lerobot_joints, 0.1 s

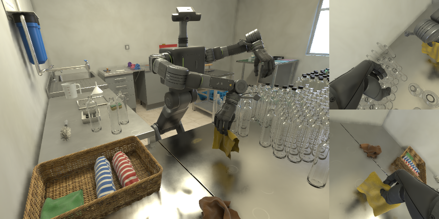R joints 86 21 -101 86 69 -105 147, 494 -146 169, -1 7 -100, 16 -99 -7, 0, tips 17 47 121, 20 61 126, 4 58 124, -13 53 122, -28 55 109. L joints 111 56 -90 119 80 -75 50, 443 183 393, 0 0 -100, -96 27 0, 31, tips 15 -24 125, 21 -70 126, 4 -70 126, -13 -71 121, -28 -73 109. Torso joints 364. Base. Camera 946 -805 604, -77 51 -38, 57 82 -4
{"right_j1.pos": 86.5, "right_j2.pos": 20.7, "right_j3.pos": -101.3, "right_j4.pos": 86.1, "right_j5.pos": 69.1, "right_j6.pos": -105.0, "right_j7.pos": 146.7, "right_grip.pos": 0, "right_thumb_x.pos": 16.8, "right_thumb_y.pos": 46.9, "right_thumb_z.pos": 121.0, "right_index_x.pos": 19.6, "right_index_y.pos": 60.7, "right_index_z.pos": 126.0, "right_middle_x.pos": 4.4, "right_middle_y.pos": 58.1, "right_middle_z.pos": 124.3, "right_ring_x.pos": -12.7, "right_ring_y.pos": 53.4, "right_ring_z.pos": 122.0, "right_little_x.pos": -27.6, "right_little_y.pos": 55.4, "right_little_z.pos": 108.8, "left_j1.pos": 110.6, "left_j2.pos": 56.3, "left_j3.pos": -89.8, "left_j4.pos": 119.1, "left_j5.pos": 80.4, "left_j6.pos": -74.5, "left_j7.pos": 50.0, "left_grip.pos": 33, "left_thumb_x.pos": 14.9, "left_thumb_y.pos": -23.7, "left_thumb_z.pos": 124.6, "left_index_x.pos": 21.3, "left_index_y.pos": -69.9, "left_index_z.pos": 125.6, "left_middle_x.pos": 4.1, "left_middle_y.pos": -70.3, "left_middle_z.pos": 125.6, "left_ring_x.pos": -12.5, "left_ring_y.pos": -70.5, "left_ring_z.pos": 121.5, "left_little_x.pos": -28.0, "left_little_y.pos": -72.7, "left_little_z.pos": 109.0, "t1.pos": 363.5, "forward.pos": 0.0, "left.pos": 0.0, "turn_left.pos": 0.0}

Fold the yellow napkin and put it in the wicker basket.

{"right_j1.pos": 88.7, "right_j2.pos": 26.1, "right_j3.pos": -102.2, "right_j4.pos": 92.2, "right_j5.pos": 68.5, "right_j6.pos": -104.9, "right_j7.pos": 144.6, "right_grip.pos": 0, "right_thumb_x.pos": 18.3, "right_thumb_y.pos": 66.3, "right_thumb_z.pos": 110.7, "right_index_x.pos": 20.0, "right_index_y.pos": 42.6, "right_index_z.pos": 119.4, "right_middle_x.pos": 4.8, "right_middle_y.pos": 51.5, "right_middle_z.pos": 121.1, "right_ring_x.pos": -12.7, "right_ring_y.pos": 53.3, "right_ring_z.pos": 122.1, "right_little_x.pos": -27.7, "right_little_y.pos": 55.4, "right_little_z.pos": 108.8, "left_j1.pos": 110.6, "left_j2.pos": 56.3, "left_j3.pos": -89.8, "left_j4.pos": 119.2, "left_j5.pos": 80.4, "left_j6.pos": -74.5, "left_j7.pos": 50.1, "left_grip.pos": 33, "left_thumb_x.pos": 15.0, "left_thumb_y.pos": -23.5, "left_thumb_z.pos": 124.6, "left_index_x.pos": 21.2, "left_index_y.pos": -70.0, "left_index_z.pos": 125.6, "left_middle_x.pos": 4.2, "left_middle_y.pos": -70.3, "left_middle_z.pos": 125.6, "left_ring_x.pos": -12.5, "left_ring_y.pos": -70.8, "left_ring_z.pos": 121.4, "left_little_x.pos": -28.0, "left_little_y.pos": -72.9, "left_little_z.pos": 109.0, "t1.pos": 363.9, "forward.pos": 0.1, "left.pos": 0.0, "turn_left.pos": 0.0}
